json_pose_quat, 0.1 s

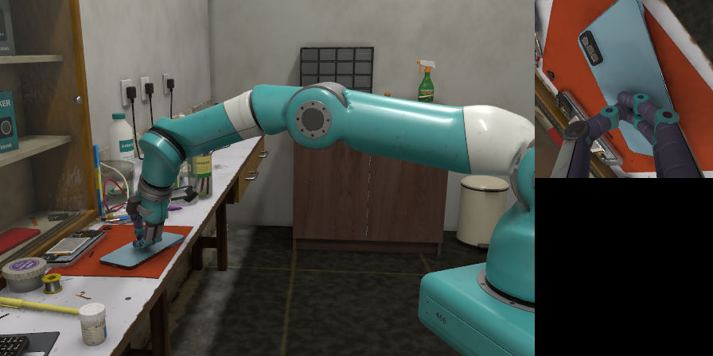R 507 -477 25, 18 -47 -87, -31 81 -50, 0, tips 0 -1 118, 10 1 121, -10 0 121. Camera 592 433 369, -34 -91 -25, -94 35 -1
{"arm": {"position": [0.507, -0.477, 0.025], "rotation": [0.048, -0.177, 0.949, -0.255], "gripper": 0.000, "thumb": [0.000, -0.001, 0.118], "index": [0.010, 0.001, 0.121], "middle": [-0.010, 0.000, 0.121]}}

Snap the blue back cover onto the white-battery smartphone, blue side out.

{"arm": {"position": [0.506, -0.478, 0.020], "thumb": [0.000, -0.004, 0.120], "index": [0.010, 0.003, 0.122], "middle": [-0.010, 0.003, 0.123]}}
